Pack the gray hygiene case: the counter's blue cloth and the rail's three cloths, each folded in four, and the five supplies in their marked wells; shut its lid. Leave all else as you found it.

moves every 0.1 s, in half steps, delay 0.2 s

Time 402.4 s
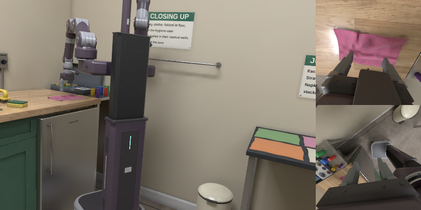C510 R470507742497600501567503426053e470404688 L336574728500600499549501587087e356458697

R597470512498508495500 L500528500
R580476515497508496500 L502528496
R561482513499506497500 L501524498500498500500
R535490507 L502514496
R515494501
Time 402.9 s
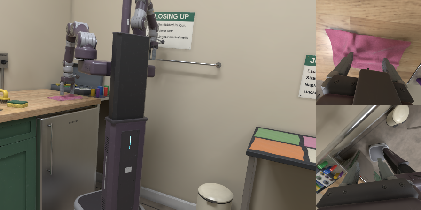C510 R492500745499600500562501421053e470404692 L336581728500600499548501588087e355464699

R504496497
hold
hold
hold
hold
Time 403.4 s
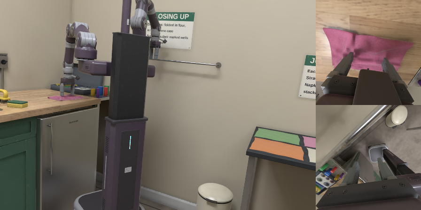C510 R493500745500600500562500421053e470404692 L336582728500600500547500588087e355464699

R499498497 L499500497
R499498497
L499498497
hold
hold
L500502500
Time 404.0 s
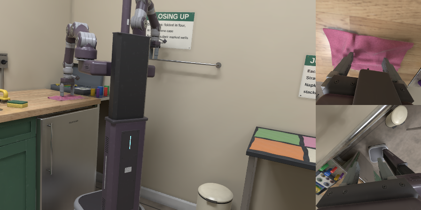C510 R493500746500600500562500421053e470404692 L336582728500600500547500588087e355464699

L500506500
L501510498
L501514498
L501514498
L500514500500500500497
